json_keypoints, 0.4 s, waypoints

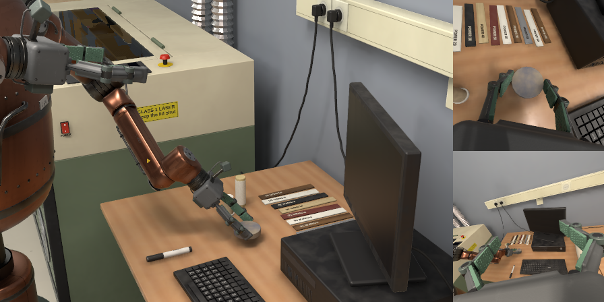R 475 -103 681, 54 81 -25, 83 -56 -2, 138. L 514 465 45, 65 17 -74, 25 -97 0, 76. Camera 983 -1059 994, -29 86 -41, 95 31 -3
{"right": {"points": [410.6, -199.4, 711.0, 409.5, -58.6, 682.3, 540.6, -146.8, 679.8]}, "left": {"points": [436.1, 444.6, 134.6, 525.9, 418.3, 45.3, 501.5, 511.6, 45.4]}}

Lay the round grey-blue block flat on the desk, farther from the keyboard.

{"right": {"points": [409.9, -199.3, 711.3, 408.9, -58.6, 682.5, 539.9, -146.7, 680.0]}, "left": {"points": [283.6, 425.9, 140.5, 372.9, 442.7, 52.0, 322.9, 507.7, 52.0]}}
